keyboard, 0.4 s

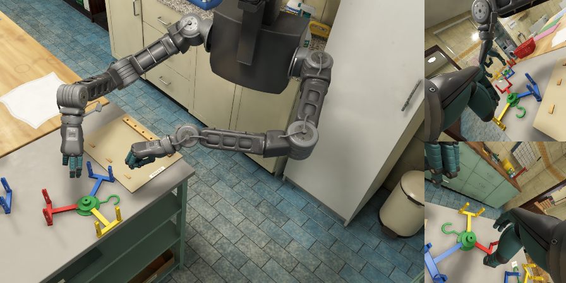R -367 970 805, -20 98 -6, 24 -1 -97, 71, tips 15 4 124, 24 89 125, 7 89 125, -10 40 66. L -184 985 819, -42 89 -17, 88 45 15, 0, tips 21 -44 80, 17 -48 124, 6 -44 75, -10 -40 67. Base. Camera 1149, 6 72 70, 100 -8 0

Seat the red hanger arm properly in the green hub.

esc
